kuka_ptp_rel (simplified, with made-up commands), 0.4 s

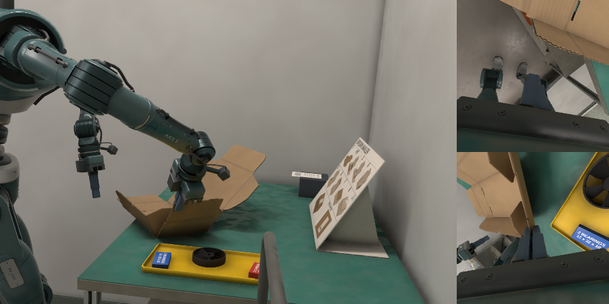R joints 57 73 -86 93 117 -55 1, 402 -318 884, 2 57 -82, 3 -82 -57, 2. L joints 73 30 -124 122 40 -54 117, 276 59 817, 10 -24 -96, 9 -96 25, 0. Torso joints 474. Base. Camera -43 -1393 1251, 47 86 -19, 88 -46 6

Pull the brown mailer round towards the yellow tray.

R: PTP_REL {A1 -1.15, A2 -1.77, A3 1.63, A4 -7.21, A5 5.35, A6 -5.07, A7 -9.04}
R: GRIP(17.5)
L: PTP_REL {A1 -0.14, A2 -0.15, A3 0.03, A4 -0.14, A5 -0.05, A6 -0.03, A7 0.05}
